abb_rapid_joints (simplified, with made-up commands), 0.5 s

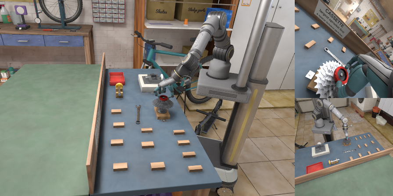R joints -59 35 11 93 -57 44 96, 327 449 899, 0 1 -100, 98 20 0, 25, tips 14 14 92, 13 65 92, 5 38 53. Torso joints 532. Base. Camera 181 1317 1377, 22 -85 -48, -96 -28 6
MoveAbsJ [-59.3,35.1,11.0,92.8,-56.7,44.0,95.6], v10, fine, tool0;
g_MoveTo 25.0;
Set_thumb [13.6,13.7,91.5];
Set_index [13.5,64.5,91.5];
Set_middle [5.1,38.2,52.6];
Set_torso [532.1];
Set_base [0.0,0.0,0.0];

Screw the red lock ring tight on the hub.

MoveAbsJ [-34.1,31.7,29.9,100.6,-49.2,20.0,42.0], v300, fine, tool0;
g_MoveTo 45.6;
Set_thumb [12.6,-1.2,102.0];
Set_index [12.6,79.0,104.2];
Set_middle [5.1,38.0,58.3];
